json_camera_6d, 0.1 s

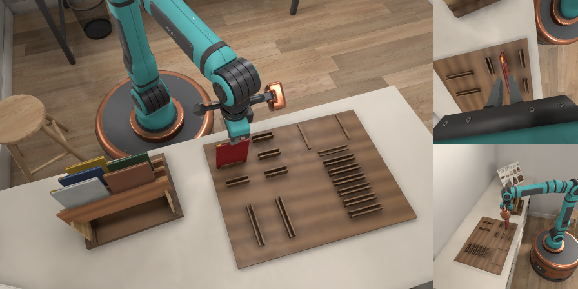R 44 -19 885, 1 51 86, -26 -83 49, 14. Base. Camera 930, -1 -50 -86
{"arm": {"position": [0.044, -0.019, 0.885], "rotation": [-0.965, 0.232, -0.121, -0.261, -0.830, 0.492], "gripper": 0.014}, "base": [0.000, 0.000, 0.000]}

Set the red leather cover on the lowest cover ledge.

{"arm": {"position": [0.045, -0.016, 0.891], "rotation": [-0.965, 0.232, -0.121, -0.261, -0.830, 0.492], "gripper": 0.026}, "base": [0.000, 0.000, 0.000]}
